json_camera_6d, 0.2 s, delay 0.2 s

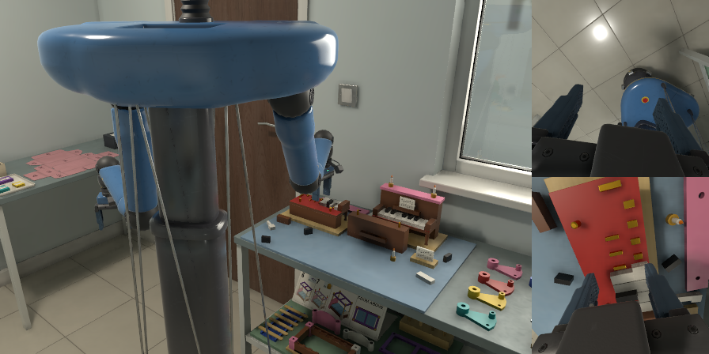R 216 69 1777, 1 93 37, 67 -28 69, 62. L -539 172 1644, 1 93 36, 99 -6 12, 94. Base. Camera 1563, -1 -93 -37
{"right": {"position": [0.216, 0.069, 1.777], "rotation": [-0.745, -0.236, 0.624, 0.667, -0.281, 0.690], "gripper": 0.062}, "left": {"position": [-0.539, 0.172, 1.644], "rotation": [-0.131, -0.360, 0.924, 0.991, -0.060, 0.117], "gripper": 0.094}, "base": [0.000, 0.000, 0.000]}

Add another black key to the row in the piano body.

{"right": {"position": [0.151, 0.087, 1.727], "rotation": [-0.492, -0.323, 0.809, 0.870, -0.201, 0.450], "gripper": 0.040}, "left": {"position": [-0.539, 0.172, 1.644], "rotation": [-0.131, -0.360, 0.924, 0.991, -0.061, 0.117], "gripper": 0.094}, "base": [0.000, 0.000, 0.000]}
